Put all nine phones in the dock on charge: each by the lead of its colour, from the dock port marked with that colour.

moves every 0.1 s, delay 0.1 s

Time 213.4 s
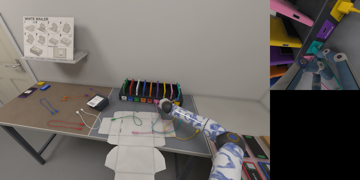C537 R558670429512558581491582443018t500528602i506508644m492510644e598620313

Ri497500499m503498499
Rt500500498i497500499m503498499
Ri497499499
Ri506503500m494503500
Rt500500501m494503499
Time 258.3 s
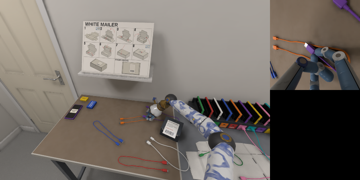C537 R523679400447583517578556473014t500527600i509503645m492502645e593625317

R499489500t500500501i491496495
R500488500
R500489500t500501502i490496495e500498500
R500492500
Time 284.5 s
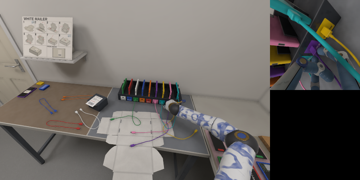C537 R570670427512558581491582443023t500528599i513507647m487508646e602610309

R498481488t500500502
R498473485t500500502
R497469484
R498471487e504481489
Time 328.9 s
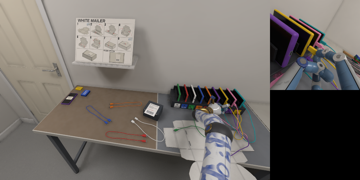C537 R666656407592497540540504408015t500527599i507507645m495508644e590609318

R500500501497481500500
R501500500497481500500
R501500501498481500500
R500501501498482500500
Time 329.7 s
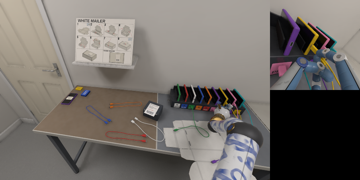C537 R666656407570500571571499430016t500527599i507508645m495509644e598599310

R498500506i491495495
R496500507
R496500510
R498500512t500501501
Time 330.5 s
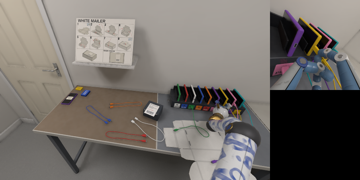C537 R664656408570500571571499430020t500528601i510511646m494511645e597599310

R500499501t500499499
Rt500499498
Ri492496496m509495495
hold
Ri502501500m494503500
Rt500500501i504502500
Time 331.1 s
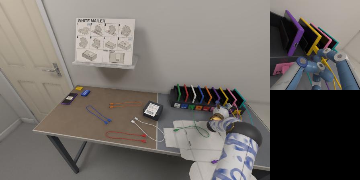C537 R664656408570500572572499430019t500527599i509510646m494510645e597599310

Ri505503500m494503499
Rt500501502i505502500m495503500
Rt500501502i502501500m499501500
Ri500498501m499498502
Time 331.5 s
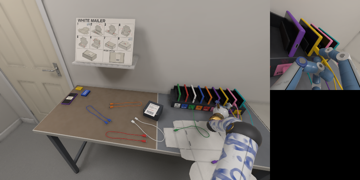C537 R664656408569500572572499431027t500528601i514512646m488513644e597599310

Rt500500498i499496501m500496502
Rm499496502
Rt500499498i499497500m500497501
hold
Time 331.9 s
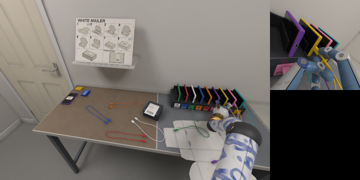C537 R664656408569500572572499431023t500528599i513508647m487509647e597599310

hold
R496500499t500500501m500499500
R491500497
R484499494t500501502
R480497490t500501502
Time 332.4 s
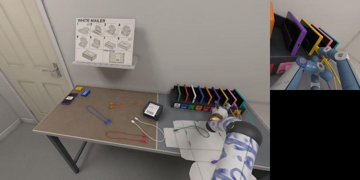C537 R660656407569500572572499431023t500528600i513508646m487508647e596597309

R481486484t500501502e498476490
R486474480
R492461478
R495455479
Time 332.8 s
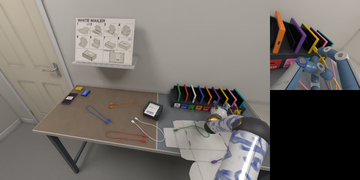C537 R654646399569500572572499431023t500529602i513508646m487508647e595583304

R497461483
R499471488
R500485495
R500495498
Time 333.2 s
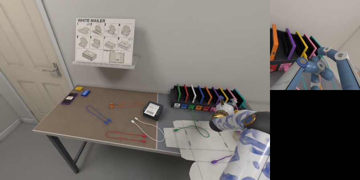C537 R653634394569500572572499431024t500529602i513508646m487508647e592572297

hold
hold
hold
R502502499499500501500
R507505495496501503500e504497494
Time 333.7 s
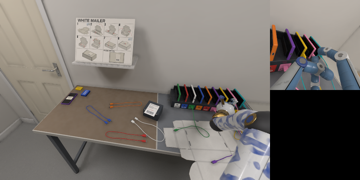C537 R653634393569501572572499431023t500529602i513508646m487508647e592572297

R513509489491501506500e507493486
R516513482486500508500e508490479
R516516476483499510500e509487473
R513516472481496513500e509485468
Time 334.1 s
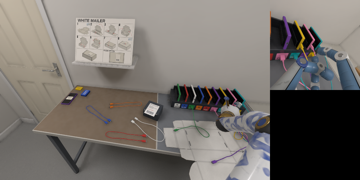C537 R660640386568521570572494431023t500529602i513508646m487508647e595569289

R507516468479493515500e507483463
R498512464480490516500e505482460
R489506463482486517500e501482459
R481500463484482517500e497482460
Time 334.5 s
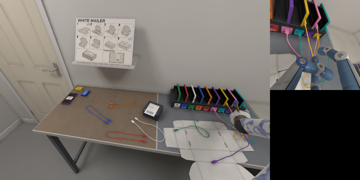C537 R659646371550555567582493444023t500529602i513508646m487508647e597561273

R473495464487480515500e494483463
R469490465489479514500e492485466
R467485470493479513500e491487471
R469485473495481510500e491490477
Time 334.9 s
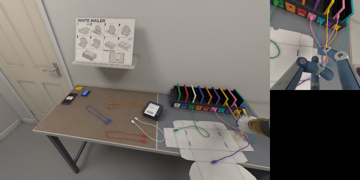C537 R644642355515573567596505473023t500529602i513508646m487508647e594555258

R474486479497484508500e492492483
R481489485498488506500
R489493491499493504500
hold
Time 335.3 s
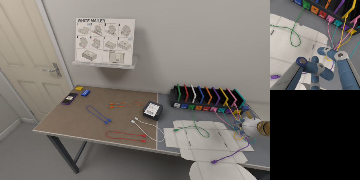C537 R636638349500575566599511487023t500529602i513508646m487508647e591552253

R499500500
hold
hold
hold
R499502501500498501500
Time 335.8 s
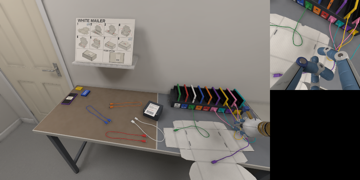C537 R636638350499575566598512487023t500529602i513508646m487508647e591552253

R496508501498494504500
R492516500494489508500
R488526496490484511500e520518521
R485534490485479513500e523524530
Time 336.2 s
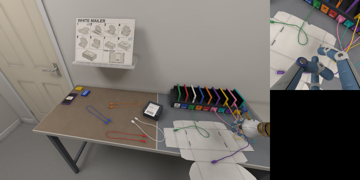C537 R632645349482579559598522501023t500529602i513508646m487508647e597557257

R483540482480477515500e524530536
R484541473476477515500e521533540
R486537467473477514500e516535543
R488529466473479512500e510533543
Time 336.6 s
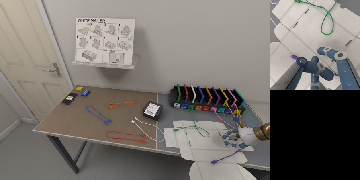C537 R625662337450584520586546522023t500529602i513508646m487508647e606570273

R492520469475483510500e506530537
R495512476479488507500e502523528
R498506485487492504500e500515518
R499502494494496501500e499507509
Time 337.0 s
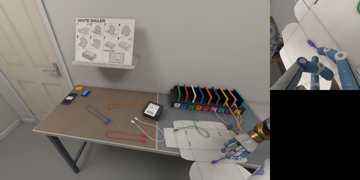C537 R622668326440579485576561522023t500529602i513508646m487508647e607580285

hold
hold
hold
R496501497497500498500
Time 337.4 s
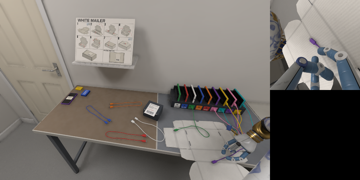C537 R622668325441579483576561521023t500529602i513508646m487508647e607580285

R492502494493499495500
R487503491490499492500
R485504489487499490500
R483504487486498488500
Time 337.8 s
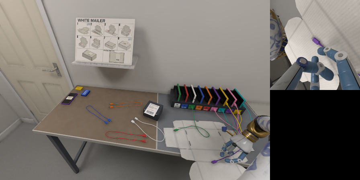C537 R617670320451582469583554513023t500529602i513508646m487508647e602575289

R483505488486498488500
R485507489487498490500
R489508492490498492500
R493510496494499495500
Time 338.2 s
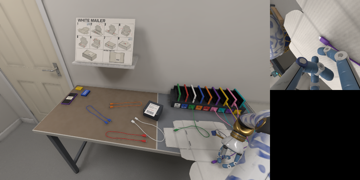C537 R611673316464581455590544507023t500529602i513508646m487508647e594571294

R496511501
R497508508
R497504513
R496501515i503501501
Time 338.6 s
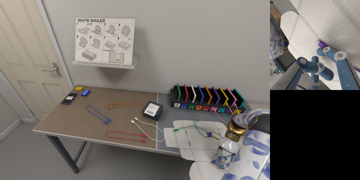C537 R610676319465581454590543507021t500529602i510506645m487508647e594574297

R497500516i507503503
R497501517i510505504
R497501517i512506505
R497501514t500499498i514507505
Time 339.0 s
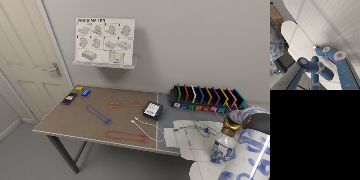C537 R609676326465581454590543507025t500529602i515508647m487508647e593577300

R498500509i505503502
R499500505t500499498i498500500
Ri493498498
R500500500i490496496
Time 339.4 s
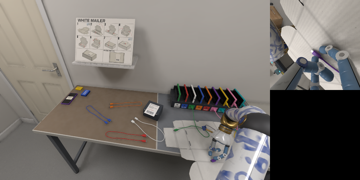C537 R608676328465581454590543507025t500528600i516509648m487508647e593578302

Ri494497497
Rt500500501i499499499
Rt500500502i503501501
Rt500501502
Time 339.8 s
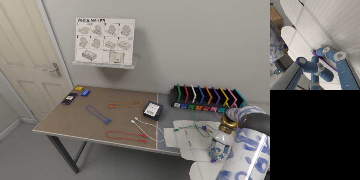C537 R608676328464581454590543507021t500528601i511507646m487508647e593578301

R500499500
R500495500t500500498
R500490500
R503484501502502502500t500499498
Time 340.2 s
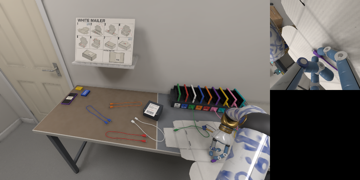C537 R608673328464581454590543507023t500528600i513508646m487508647e593577301

R506481502505504503500
R511484502509507505500
R514489503511510507500t500500501
R516493504512511508500
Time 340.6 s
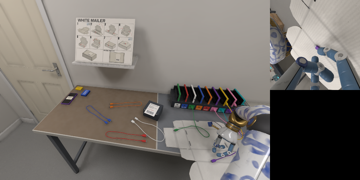C537 R612667330455583467587549503022t500528599i513508646m487508647e596575295

R517496505513511508500t500501502
R516499504514512508500t500501502
R515501503513511508500
R512503502510508506500t500500501
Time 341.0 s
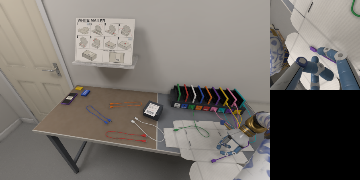C537 R619667333440580494580560500023t500529602i513508646m487508647e604577287

R508505502507506504500e513507488
R504503502
R502502500
Rt500500499
